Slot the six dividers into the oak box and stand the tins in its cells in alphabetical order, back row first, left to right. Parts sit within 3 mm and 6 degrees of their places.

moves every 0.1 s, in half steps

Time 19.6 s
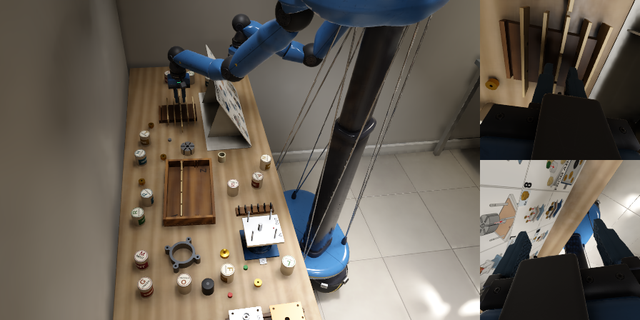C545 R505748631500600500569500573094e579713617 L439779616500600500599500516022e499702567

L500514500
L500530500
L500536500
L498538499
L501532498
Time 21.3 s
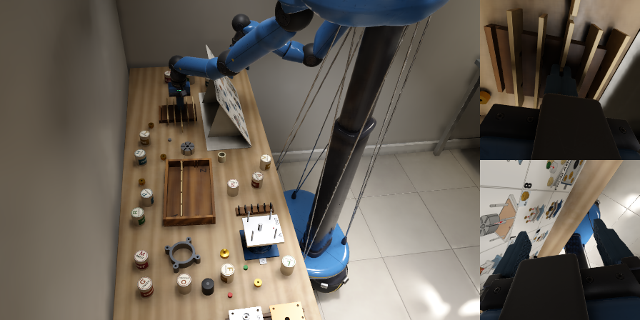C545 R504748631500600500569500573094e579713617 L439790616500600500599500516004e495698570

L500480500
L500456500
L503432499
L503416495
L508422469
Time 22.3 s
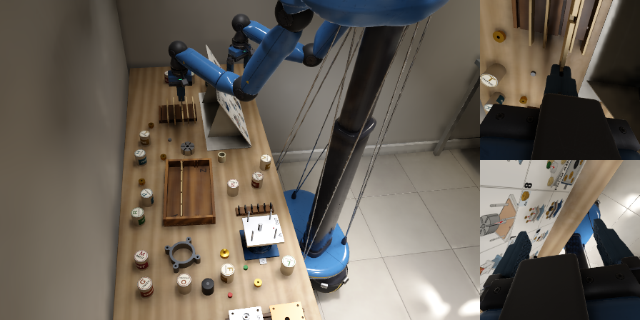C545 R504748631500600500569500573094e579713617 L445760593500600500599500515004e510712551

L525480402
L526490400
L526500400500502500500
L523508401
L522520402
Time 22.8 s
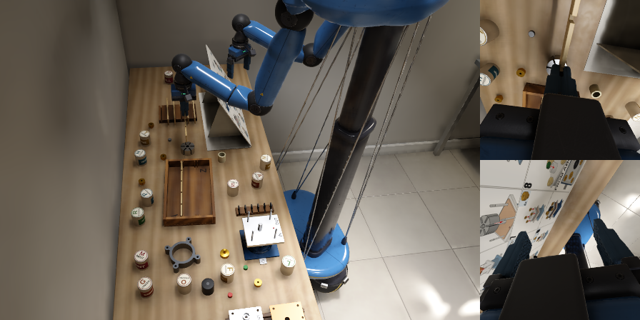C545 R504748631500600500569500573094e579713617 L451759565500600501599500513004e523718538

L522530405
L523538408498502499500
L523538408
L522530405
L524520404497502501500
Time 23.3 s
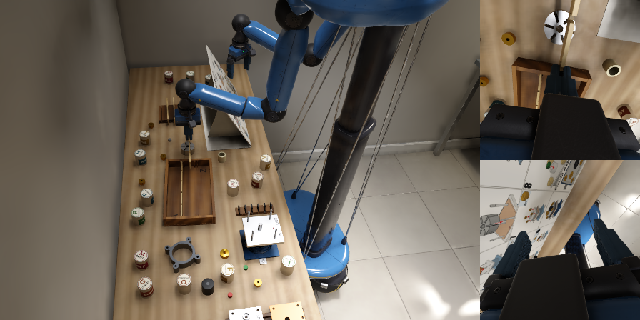C545 R504748631500600500569500573094e579713617 L458768539500600501599499512004e535720532

L525508402
L523500401
L523498401
L523498401498502499500
L524496404
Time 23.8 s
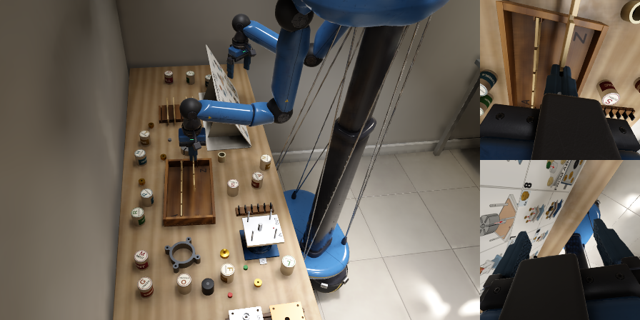C545 R505748631500600500569500573094e579713617 L464769512500600501599500511004e541720531

L519496410
L516496427
L512498448
L507500474499502502500
hold
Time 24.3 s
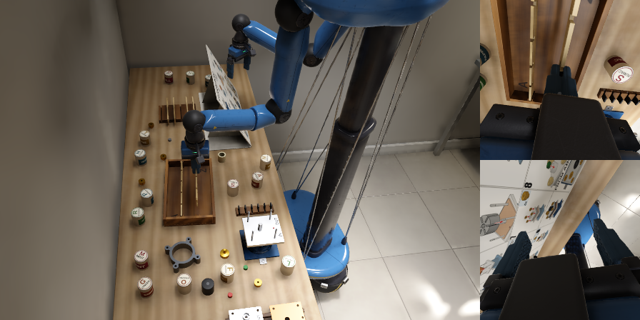C545 R504748631500600500569500573094e579713617 L468768497500600500600500510004e540720531

L500498500
hold
hold
hold
L500516500
L500534500
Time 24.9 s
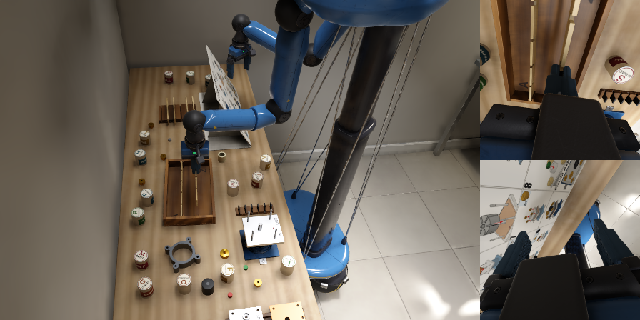C545 R504748631500600500569500573094e579713617 L467769497500600500600500510004e540720531

L500544500
L500546500
L500540500
L502532501
L502526501
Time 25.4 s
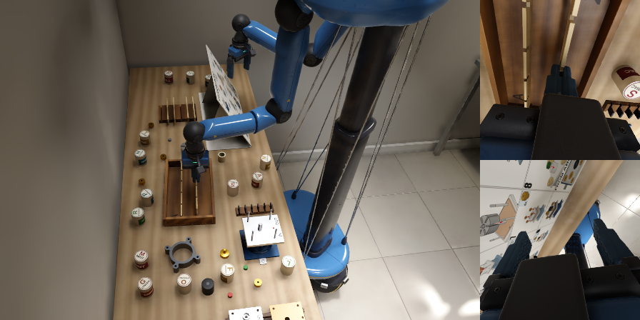C545 R504748631500600500569500573094e579713617 L467781497500600500600500510004e540720531

L500524500
L500522500
L500522500
L500522500
L500520500
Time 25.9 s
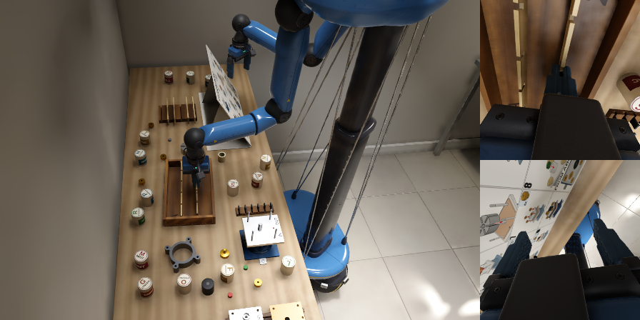C545 R504748631500600500569500573094e579713617 L467788497500600500600500510004e540720531

L500512500
hold
hold
R484492511501500503500 L500500500501500498518
R468478525503500507500
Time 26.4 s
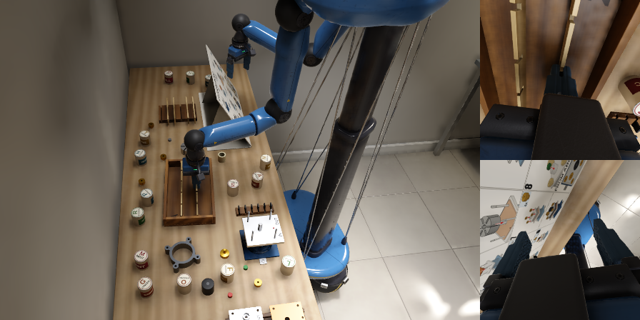C545 R503747632499600500569500573094e578712617 L467789497500600500599500510004e539720531

R468456539506500516500
R478436550511500524500
R491422556513500527500
R501418555512500529500 L503496499
R512418552512500529500 L503482499
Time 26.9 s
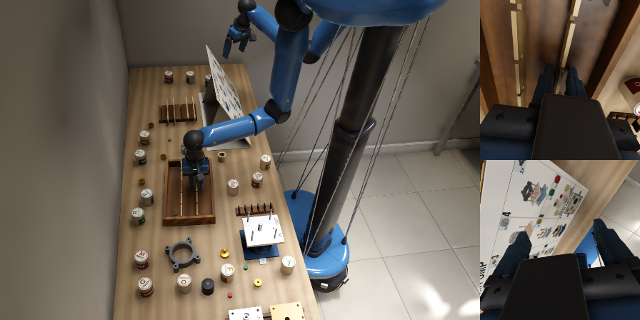C545 R498732644480598509568507573094e578712620 L467789497500600500599500510022e539720531

R518418550514500530500 L500464500
R524422544513500527500 L496448507
R532432535511500524500 L492438516
R536454518506500516500 L483446530
R535478505505502508500 L477462540
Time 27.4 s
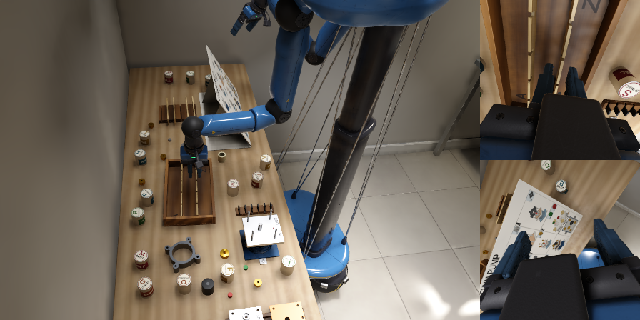C545 R506710656455587519565517575094e585714622 L465776501500600500599500510022e540720531

R519492500 L478480538
R506498499500500500500 L482492531500500500500
L489498517
hold
hold
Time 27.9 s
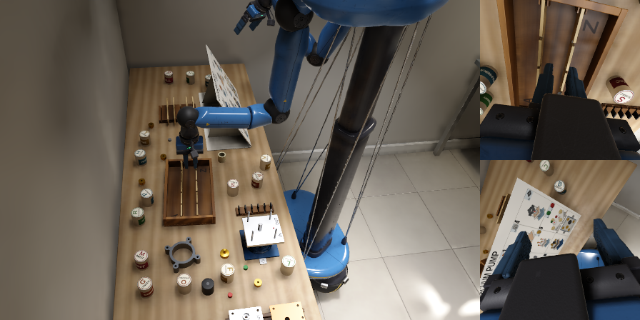C545 R508709656454587520565517574094e587715622 L462773508500600500599500510022e538720530

hold
hold
hold
B502501500
B509504501
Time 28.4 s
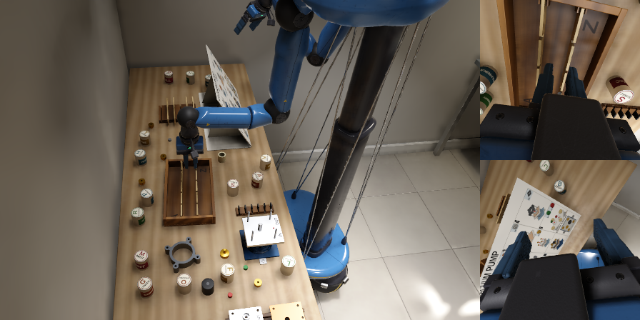C545 R508709656454587520565517574094e587715622 L462773508500600500599500510022e538720531

L499500502 B516508501
B519509501
B515507501
hold
hold
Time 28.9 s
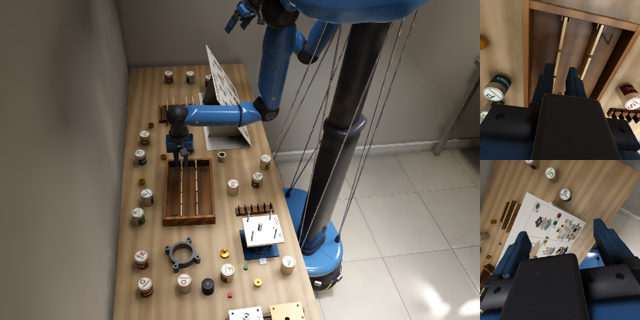C545 R498710659455587520565517575094e578715624 L452774511501600500599499510022e530720533

hold
hold
hold
hold
hold
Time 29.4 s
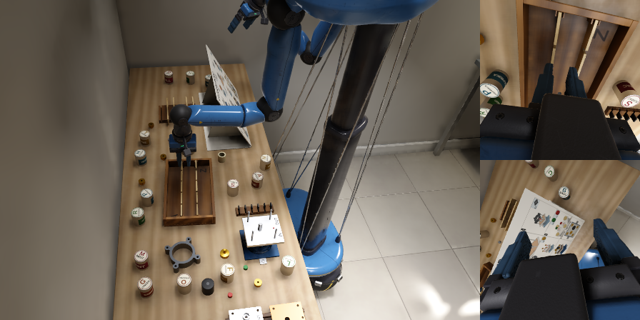C545 R501709658454587520564517575094e579715624 L455772510500600500599500510022e531720533

hold
hold
hold
L493498522
L477502547
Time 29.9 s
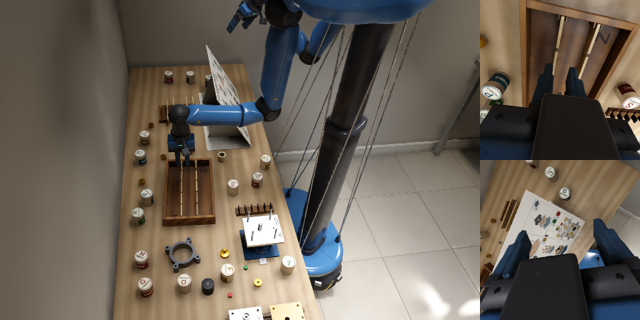C545 R501709658454587520564517575094e579715624 L453773512500600500599500510022e530720533

L455506566500498500500
L437508576
L427506577
L425502573
L423498572502498501500
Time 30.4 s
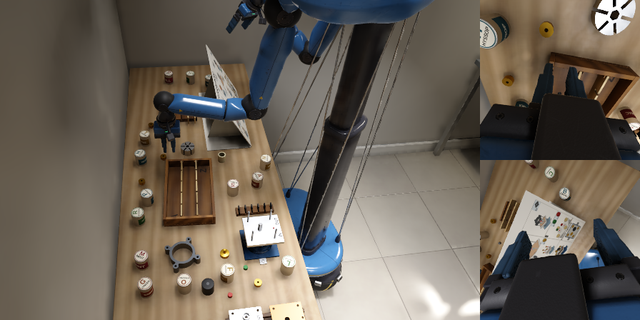C545 R500709658454587520564517575094e579715624 L436774532500600499599500511022e516719533

L425494573
L425486573502498501500
L427478574
L432476580500498500500
L442482587
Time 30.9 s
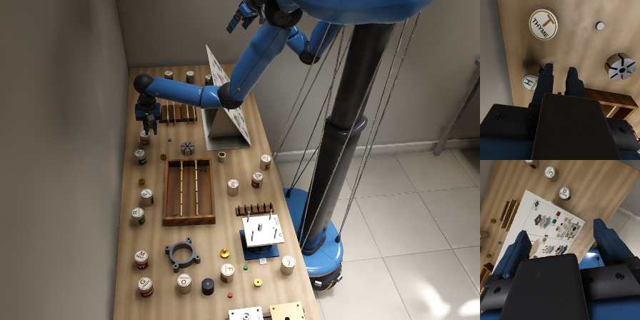C545 R500709658454587520564517575094e579715624 L416771553500600500599500513022e495711540

L463494592
L482508600502498501500
L501516603
L515520602
L526520600501498503500
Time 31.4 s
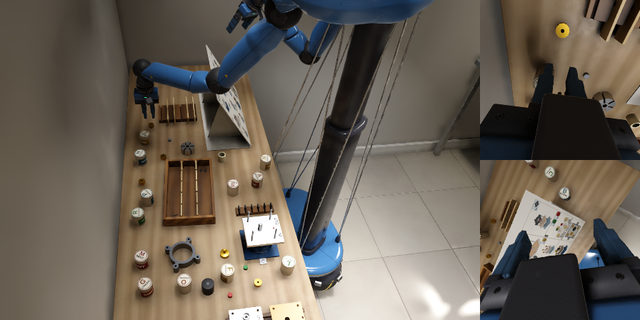C545 R500709658454587520564517575094e579715624 L412773581500600500599500514022e486705552

L535516598
L541516592
L543518582
L546516555
L543510530
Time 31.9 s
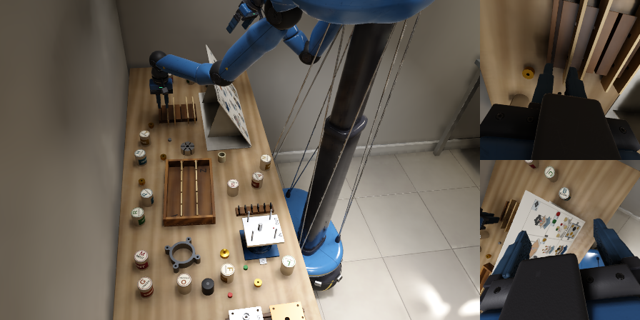C545 R500709658454587520564517575094e579715624 L423778604499600499599501515022e490704562

L526504512501498498500
hold
hold
hold
L500500500
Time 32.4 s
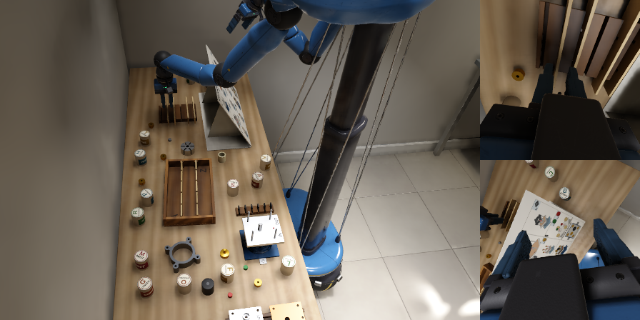C545 R500709658454587520564517575094e579715624 L426779605500600500599500516022e492705562

hold
L500504507
L496514521
L492526528
L491540525
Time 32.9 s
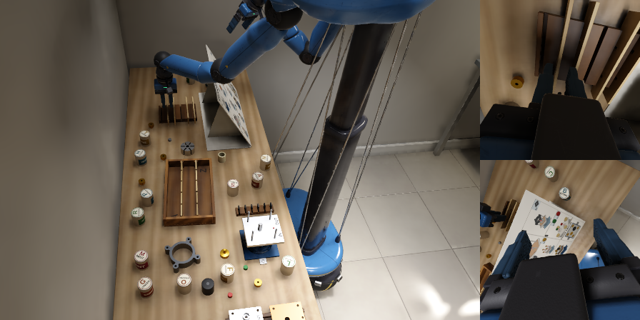C545 R500709658454587520564517575094e579715624 L426782609500600500599500516022e488702565

L495544516
L498534506
L502518501
L501506498
hold
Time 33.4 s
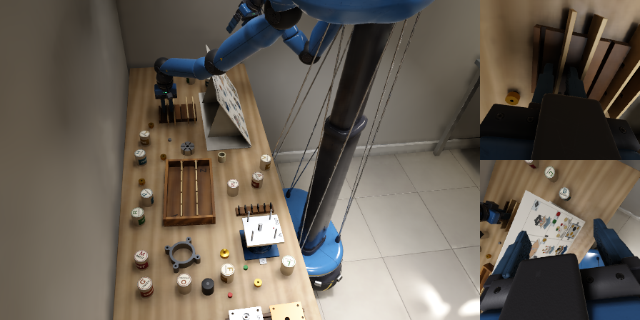C545 R500709658454587520564517575094e579715624 L425790611500600500599500516022e484697569

hold
L500500500500502500478
hold
hold
hold
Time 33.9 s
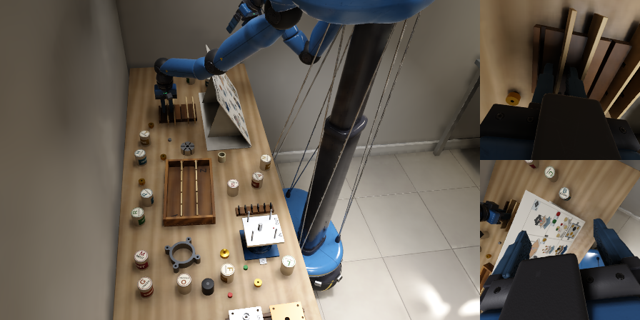C545 R500709658454587520564517575094e579715624 L425790611500600500599500515016e484697569

L502498501
hold
hold
hold
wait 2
L500476500
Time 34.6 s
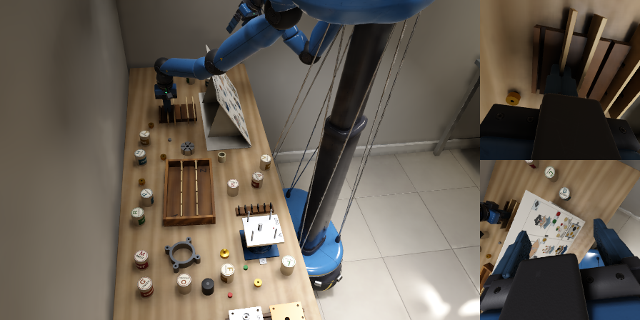C545 R500709658454587520564517575094e579715624 L425789611500600500599500515004e484697569

L500452500
L497428498
L490416489500498500500
L472444458500490500500
L457480425498482499500
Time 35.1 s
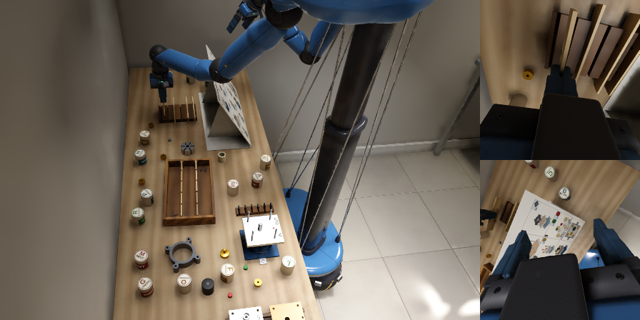C545 R500709658454587520564517575094e579715624 L421773605500600500598500520004e488702564

L455498407499476497500
L458502402500474500500
L460502399499474502500
L465500399499474502500
L480500397500472500500
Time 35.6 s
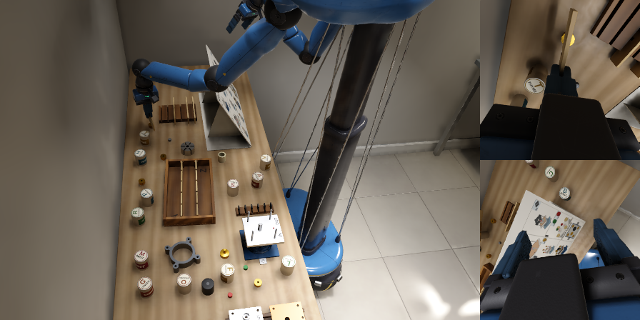C545 R500709658454587520564517575094e579715624 L410773577500600500590500544004e484704552

L495500397500470500500
L510502395500468500500
L522502395498468499500
L531502399498468499500
L539502402499468502500
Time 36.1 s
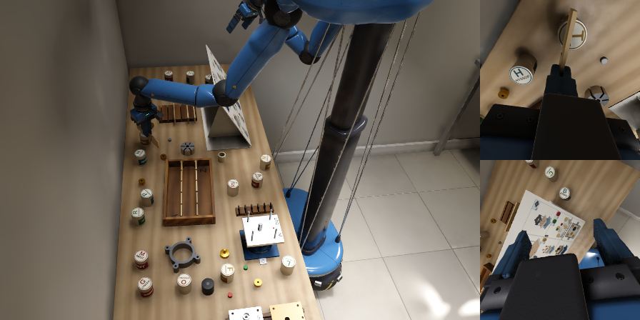C545 R500709658454587520564517575094e579715624 L415774549500600500572500569004e492710540

L550502406499470502500
L560502413498470499500
L569502418498470499500
L569502421498472499500
L561502416500470500500
